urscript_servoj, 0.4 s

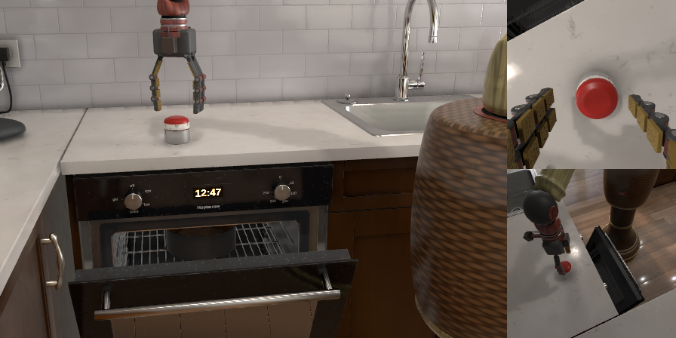R joints 6 58 14 43 0 64 -118, 841 -82 1007, 0 0 -100, 93 38 0, 90. Torso joints 354. Camera -116 948 1274, 56 -78 -29, -81 -58 0
servoj([0.1021, 1.0168, 0.2525, 0.7430, 0.0002, 1.1249, -2.0602])
rq_move(80)
set_torso([0.354])

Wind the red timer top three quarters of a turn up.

servoj([0.1073, 1.1069, 0.2291, 0.6776, 0.0070, 1.1305, -2.0684])
rq_move(123)
